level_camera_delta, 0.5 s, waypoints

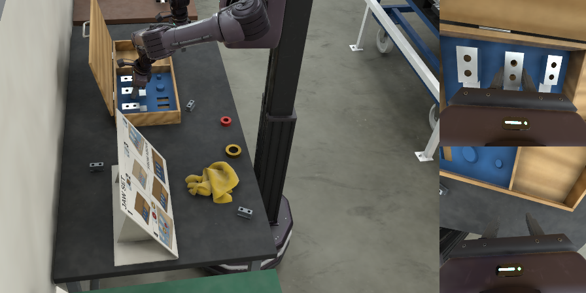R -113 1207 1852, 0 100 -1, -49 1 87, 56. L -291 1299 1641, -34 94 7, -16 -12 98, 34. Base. Camera 1348, 3 70 72, 100 -5 0

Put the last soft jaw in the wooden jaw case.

R500500500 L499505500491500497466
